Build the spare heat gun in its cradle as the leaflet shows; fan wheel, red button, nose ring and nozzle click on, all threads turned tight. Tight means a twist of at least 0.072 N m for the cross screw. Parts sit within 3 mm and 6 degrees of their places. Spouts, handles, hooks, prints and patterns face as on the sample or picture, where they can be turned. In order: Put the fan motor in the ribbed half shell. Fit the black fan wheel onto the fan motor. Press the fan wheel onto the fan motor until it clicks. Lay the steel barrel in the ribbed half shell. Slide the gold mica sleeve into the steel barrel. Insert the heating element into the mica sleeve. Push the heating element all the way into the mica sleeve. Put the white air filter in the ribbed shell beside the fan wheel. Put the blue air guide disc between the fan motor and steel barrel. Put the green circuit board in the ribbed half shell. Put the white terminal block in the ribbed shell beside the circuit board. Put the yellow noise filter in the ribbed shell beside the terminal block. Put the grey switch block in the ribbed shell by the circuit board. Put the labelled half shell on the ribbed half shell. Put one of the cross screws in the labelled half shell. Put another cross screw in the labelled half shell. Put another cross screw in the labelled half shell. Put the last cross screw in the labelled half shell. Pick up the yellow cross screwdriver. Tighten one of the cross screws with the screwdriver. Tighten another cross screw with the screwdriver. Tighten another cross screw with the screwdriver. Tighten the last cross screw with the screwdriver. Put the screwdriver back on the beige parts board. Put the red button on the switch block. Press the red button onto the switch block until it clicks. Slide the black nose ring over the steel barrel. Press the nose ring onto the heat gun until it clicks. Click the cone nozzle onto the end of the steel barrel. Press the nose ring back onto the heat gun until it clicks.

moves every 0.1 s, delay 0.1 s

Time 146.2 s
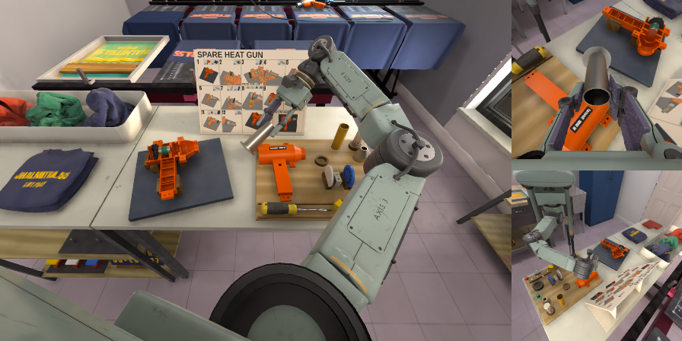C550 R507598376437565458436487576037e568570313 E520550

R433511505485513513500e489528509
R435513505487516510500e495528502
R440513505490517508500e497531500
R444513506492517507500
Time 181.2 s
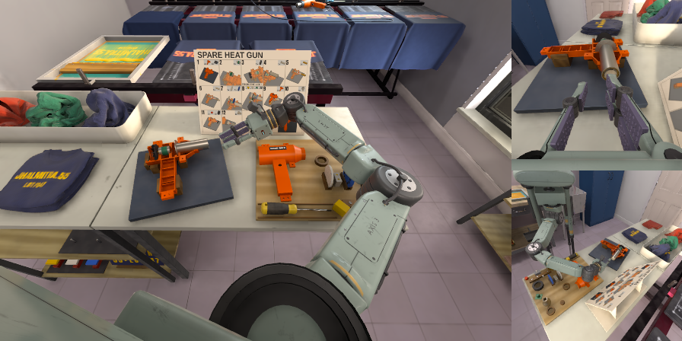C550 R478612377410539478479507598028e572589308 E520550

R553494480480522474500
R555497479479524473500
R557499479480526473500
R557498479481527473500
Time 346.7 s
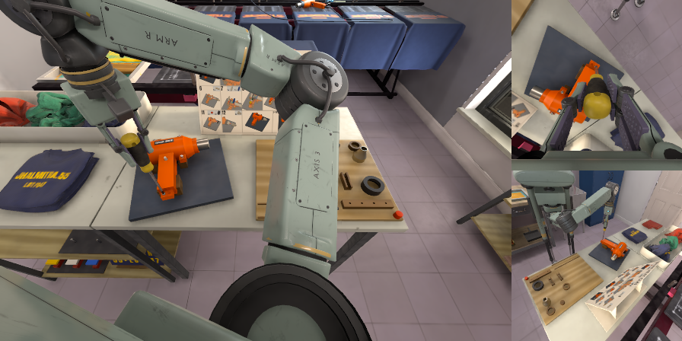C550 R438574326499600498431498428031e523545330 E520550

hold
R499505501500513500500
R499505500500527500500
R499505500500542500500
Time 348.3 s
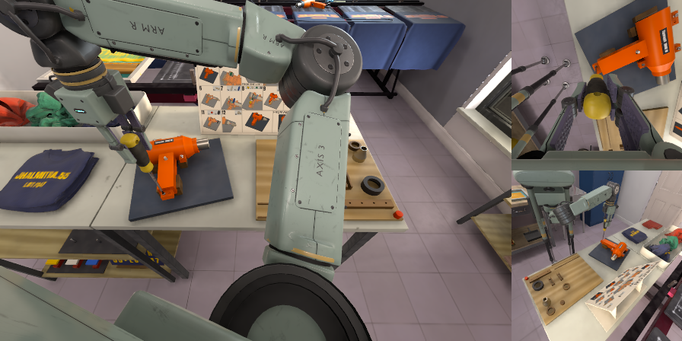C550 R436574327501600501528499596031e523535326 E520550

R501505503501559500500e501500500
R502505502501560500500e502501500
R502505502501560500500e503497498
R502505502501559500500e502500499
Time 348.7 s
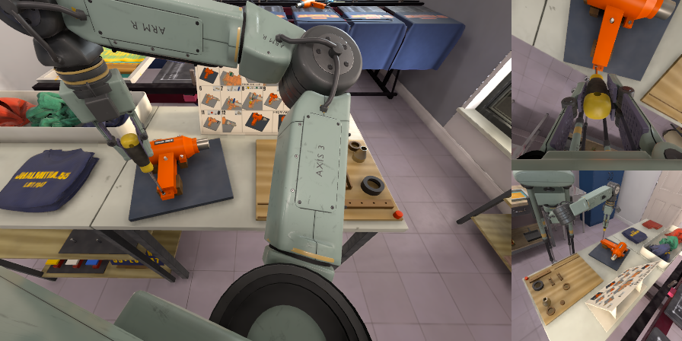C550 R436574328501600500592499539031e523535326 E520550

R502505502501558499500e501504502
R502505501500560499500e502502501
R502505501501558500500e503503501
R502505500501548499500e504499498
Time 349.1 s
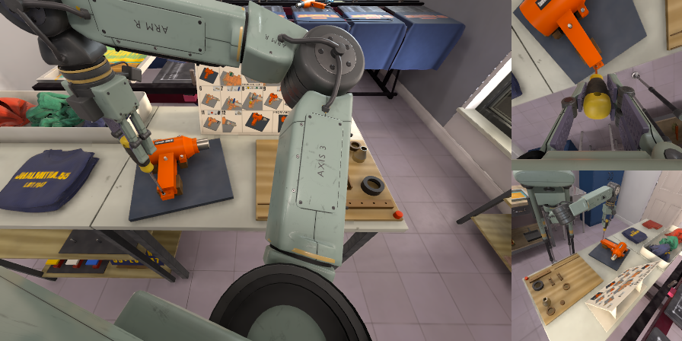C550 R437574328501600499594498466031e524535325 E520550

R501504501500534499500e502494496
R501501501500515500500e502495497
R500498501501499500500
R500497501501484500500
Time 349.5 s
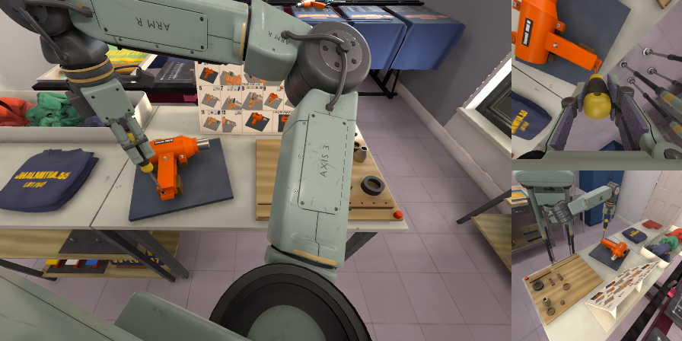C550 R438574327501600498566498425031e525534324 E520550

R499496501501473500500
R499498500500460500500
R498499500500449500500e492514509
R498500500500445500500
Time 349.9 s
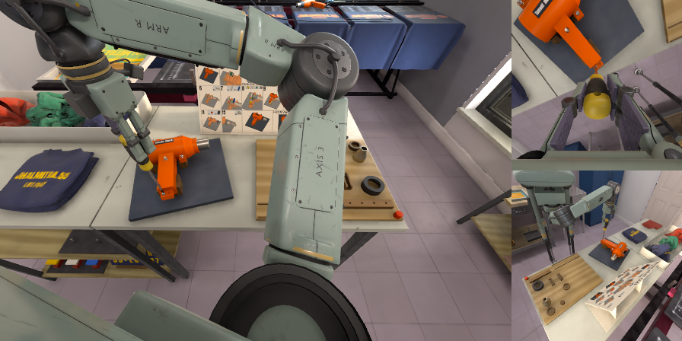C550 R437573328501600499594498466031e524538327 E520550

R498500500500443500500
R498501499500443500500e495508504
R498500499500443500500e499498499
R499499499500442500500e499500500
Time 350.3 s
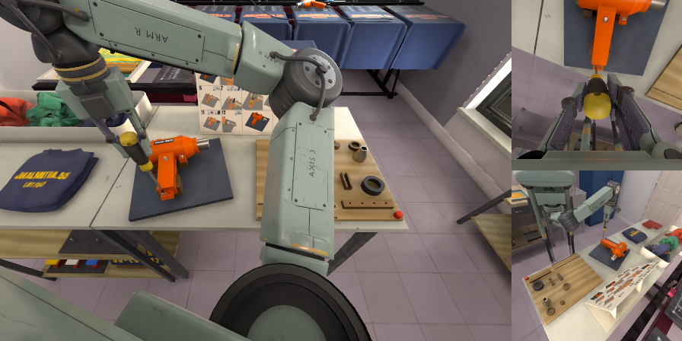C550 R436573327501600500588499548031e521543330 E520550

R499500499500442500500e501498499
R499501498500443500500e501501500
R500500498500442500500e502501500
R500500498500443500500e502501500
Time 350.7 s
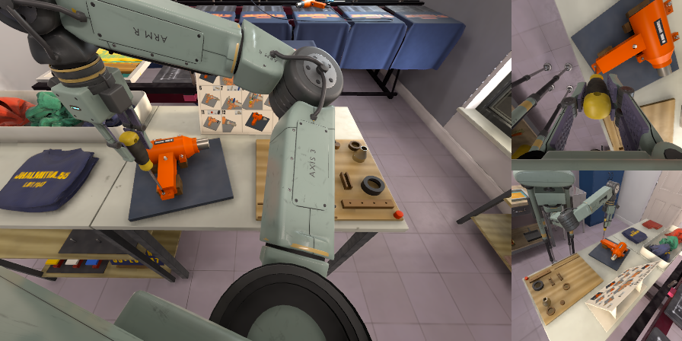C550 R436573327500600501519498598031e521543330 E520550

R501500498500443500500e502501500
R501500498500442500500e504498499
R501499499500443500500e503500500
R502499499500442500500e502501500
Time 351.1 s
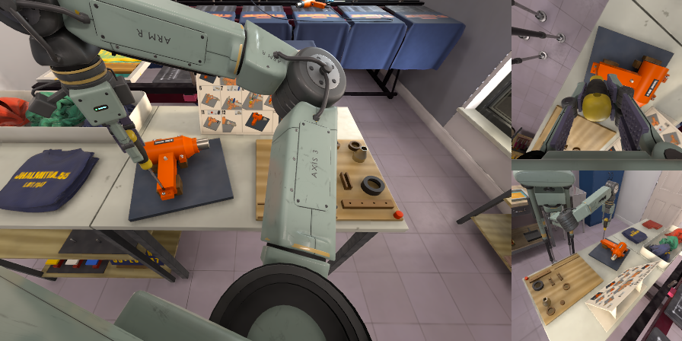C550 R436573326499600501438498579031e522543329 E520550

R502500499499442500500e502502500
R502500500500442500500e501501500
R502500500500442500500e502500500
R502500500500443500500e501500500
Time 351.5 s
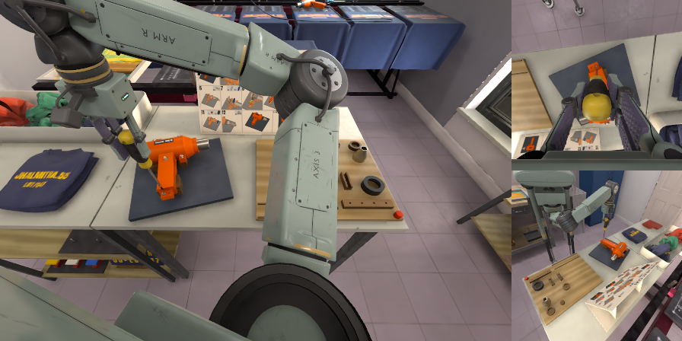C550 R437573326498600500400498504030e523544330 E520550

R501500500500444500500e500502501
R501501501500455500500e501498499
R501501501500468499500e502494497
R501502500500482500500
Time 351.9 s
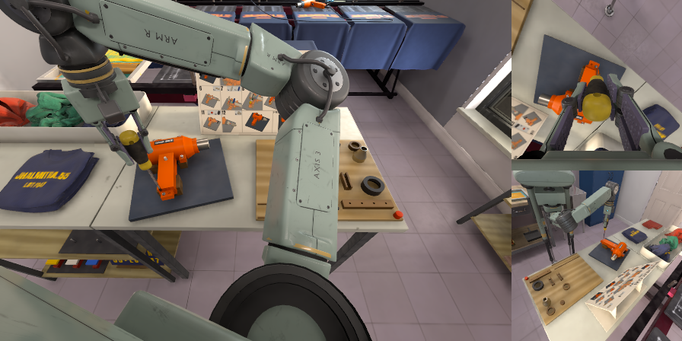C550 R438574326499600498424498435030e524544330 E520550

R500503500
R500505500500499500500
R500505500
hold
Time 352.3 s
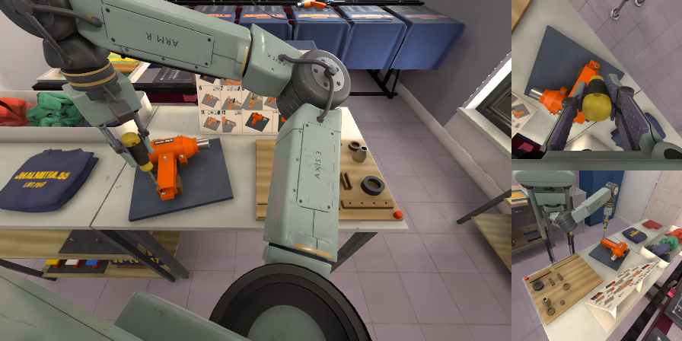C550 R438575326498600499431498428030e524544329 E520550

hold
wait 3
R501500500
hold
hold
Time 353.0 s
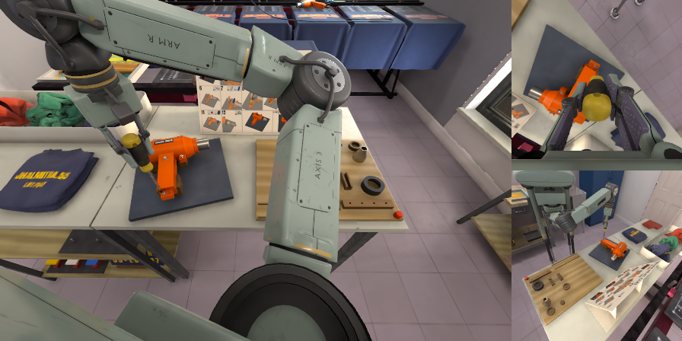C550 R438576326498600499431498428030e524545330 E520550

R501496500500500498500
R500493500499500497500
R500493500
R500496500
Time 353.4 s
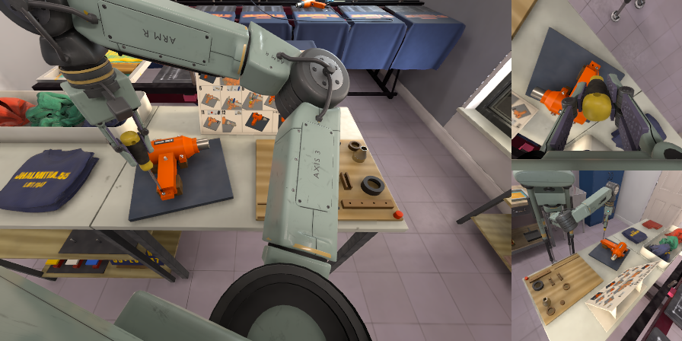C550 R438574326500600498430499428030e523544329 E520550

hold
R501500498
R500501499
R500502500
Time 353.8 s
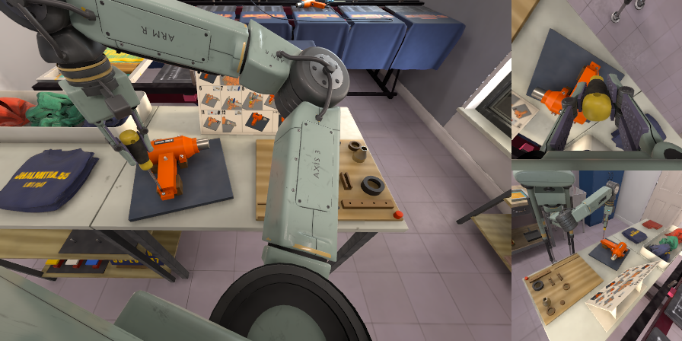C550 R438573326501600498430499428030e523543329 E520550

R500503500
R500504500
R500504500
R500504500
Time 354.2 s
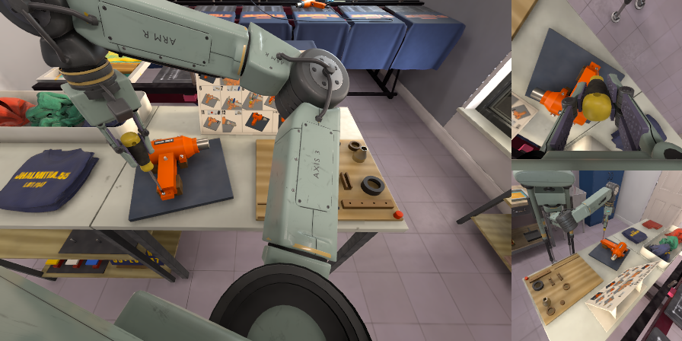C550 R438575326501600498431499428030e523544329 E520550

hold
hold
hold
R500502500
R500503500
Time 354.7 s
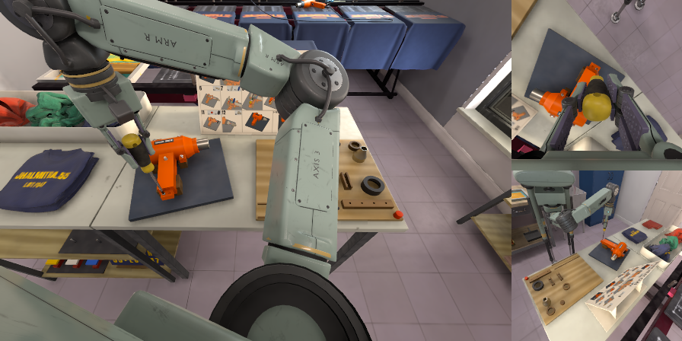C550 R438576326501600497431499428030e523544330 E520550

hold
hold
R499504501
R499505501
hold
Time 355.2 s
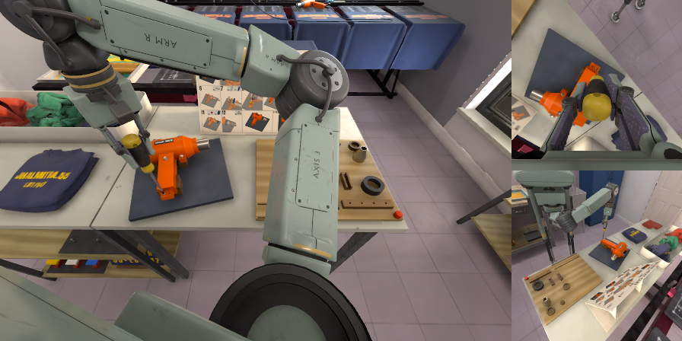C550 R438576326501600497431499428030e523544330 E520550

hold
R499506501500511500500
R498506501501524500500
R498506501501538500500
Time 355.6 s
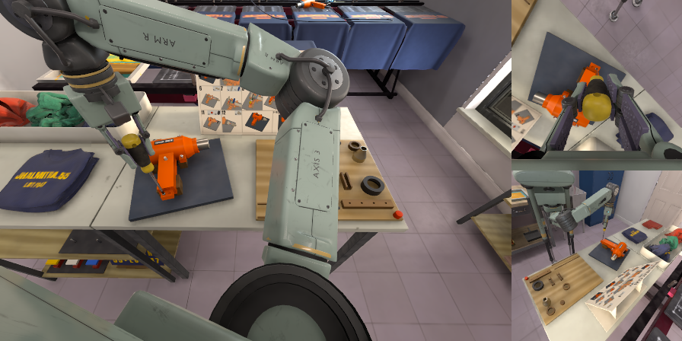C550 R438576326501600497423499436031e523544330 E520550

R499506501500550500500e509479488
R499506501500555500500e507489493
R498506500501555500500e504496497
R498506501501556500500e502500499
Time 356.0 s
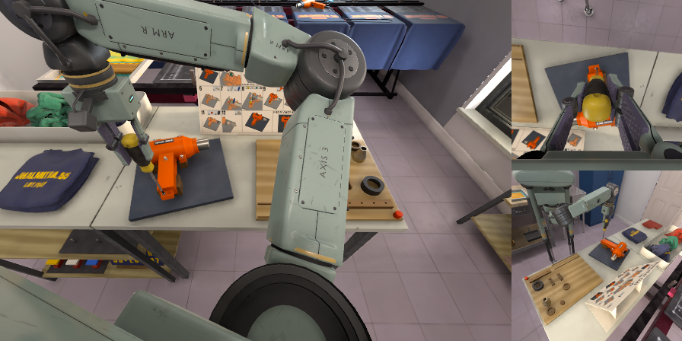C550 R437576326499600497400499503030e526537326 E520550

R498506502501557500500e501505502
R499506503500556500500e501503501
R499506503500555500500e502500500
R499506502501556500500e501501501
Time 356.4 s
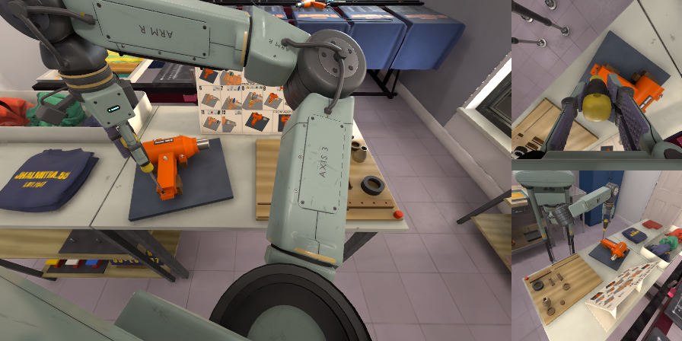C550 R436575326498600498435500576030e525537326 E520550

R499506503501555500500e501499499
R500506503501556500500e501501500
R501506503501555500500e500505503
R501506503501555500500e500501501
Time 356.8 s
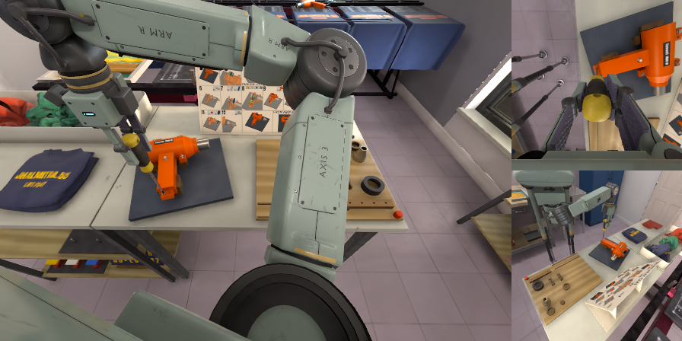C550 R436576327498600500512500599030e525536326 E520550

R501506503501555499500e499502501
R501506503501556499500e500500500
R502506503501554499500e500501500
R502506502501546499500e501497498
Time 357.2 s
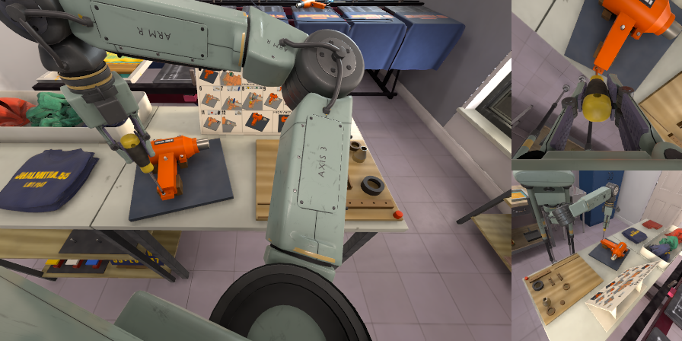C550 R436576327499600501580500560030e525537326 E520550

R502506502501533499500
R501506502500519499500
hold
hold
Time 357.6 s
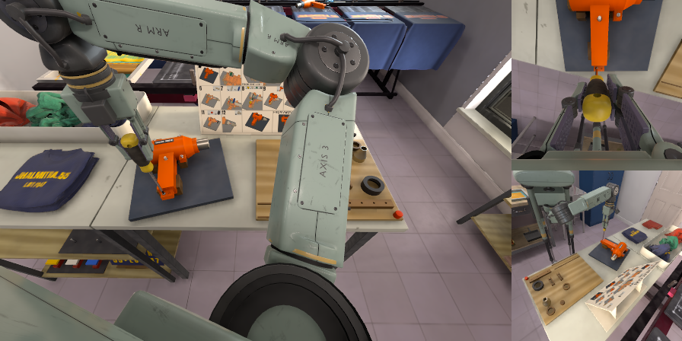C550 R437576328500600501597500524030e525535325 E520550

hold
R501504501501499499500
R501502501501495499500
R501497501501486499500
R500493500501475500500
